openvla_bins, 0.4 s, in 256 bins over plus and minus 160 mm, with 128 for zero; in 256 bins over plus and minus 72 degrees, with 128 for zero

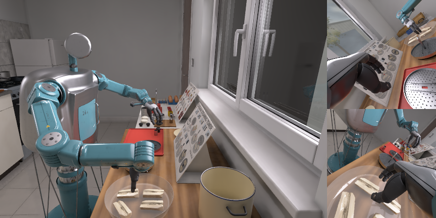R -117 291 787, -17 94 30, -7 -31 95, 50, tips 15 15 124, 21 79 125, 4 79 125. L -45 79 1210, 26 96 -6, -56 21 80, 40, tips 15 -20 124, 21 -74 125, 4 -75 125. Base. Camera 573, 1 -96 -29

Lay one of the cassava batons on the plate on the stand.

128 128 128 128 128 128 132 128 128 128 128 128 128 128 128 128 126 125 134 128 128 128 105 128 128 128 128 128 128 128 128 128 128 128 128
